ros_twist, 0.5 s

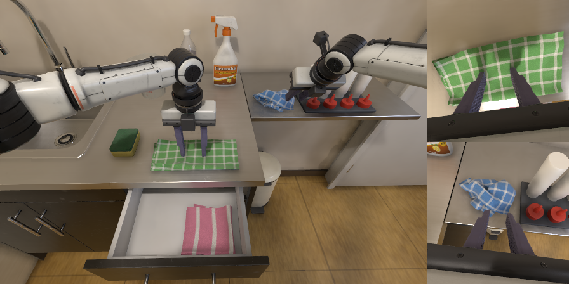R 728 -278 997, 61 0 -79, 0 -100 0, 35. L 539 60 931, 0 1 -100, 0 -100 -1, 51. Base. Head 0 46. Camera 151 0 1370, 70 0 -72, 0 -100 0

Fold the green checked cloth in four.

right_twist: {linear: {x: 0.000, y: 0.000, z: 0.000}, angular: {x: 0.00, y: 0.00, z: 0.00}}
right_gripper: {position: 0.035}
left_twist: {linear: {x: 0.000, y: 0.000, z: -0.003}, angular: {x: 0.00, y: 0.00, z: 0.00}}
left_gripper: {position: 0.044}
cmd_vel: {linear: {x: 0.000, y: 0.000}, angular: {z: 0.000}}
head: {pan: 0.00, tilt: 0.00}
